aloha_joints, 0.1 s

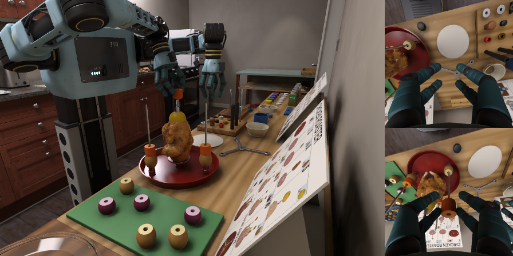R joints 111 -8 -90 103 90 -91 25, 325 122 1050, 36 -2 -93, 7 100 0, 35, tips 18 -25 131, 19 25 131, -19 21 132, -19 -22 132. L joints 98 71 -89 122 97 -96 -42, 397 268 1021, 0 0 -100, 7 100 0, 27, tips 18 21 131, 19 -22 131, -19 -21 131, -19 21 131. Torso joints 703. Base. Camera 855 -477 1197, -57 75 -34, 80 60 -2
[1.719, 1.237, -1.560, 2.135, 1.690, -1.671, -0.741, 0.24, 0.018, 0.021, 0.131, 0.019, -0.022, 0.131, -0.019, -0.021, 0.131, -0.019, 0.021, 0.131, 1.943, -0.145, -1.576, 1.794, 1.578, -1.586, 0.435, 0.31, 0.018, -0.025, 0.131, 0.019, 0.025, 0.131, -0.019, 0.021, 0.132, -0.019, -0.022, 0.132, 0.703, 0.000, 0.000, 0.000]

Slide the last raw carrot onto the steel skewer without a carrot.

[1.719, 1.237, -1.560, 2.135, 1.690, -1.671, -0.741, 0.24, 0.018, 0.021, 0.132, 0.019, -0.021, 0.132, -0.019, -0.021, 0.132, -0.019, 0.021, 0.131, 1.909, -0.171, -1.651, 1.818, 1.509, -1.545, 0.485, 0.31, 0.018, -0.026, 0.131, 0.019, 0.026, 0.131, -0.019, 0.016, 0.131, -0.019, -0.017, 0.131, 0.703, 0.000, 0.000, 0.000]
